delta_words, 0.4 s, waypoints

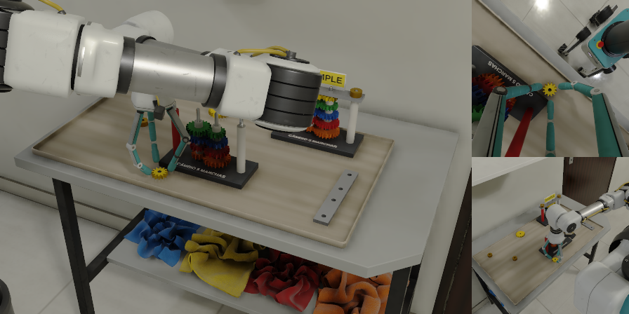R -163 704 1031, 0 100 0, -97 0 25, 40, tips 0 -27 200, 23 13 199, -23 13 199. Base. Camera 739, 0 55 83, 100 0 0

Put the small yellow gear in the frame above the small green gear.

R down 16 close 1t500500500i499500500m500500500 B500500500
